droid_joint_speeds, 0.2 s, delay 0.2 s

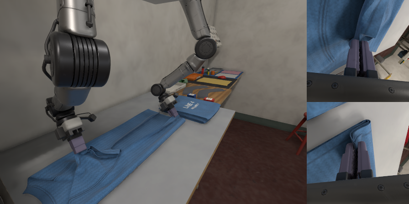R joints -28 12 -21 81 16 -89 -72, -8 -213 840, -65 0 -76, -76 0 65, 5. L joints -22 16 -12 87 14 -99 100, 101 290 877, -59 7 -80, -81 0 59, 3. Torso joints 682. Base. Camera -372 499 1232, 54 -75 -37, -81 -58 0

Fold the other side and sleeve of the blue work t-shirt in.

[0.08, -0.02, -0.01, -0.15, 0.01, 0.05, -0.03, 0.93, 0.19, -0.06, 0.03, -0.47, 0.07, 0.26, -0.13, 0.99, 0.000, 0.000, 0.000, 0.00]
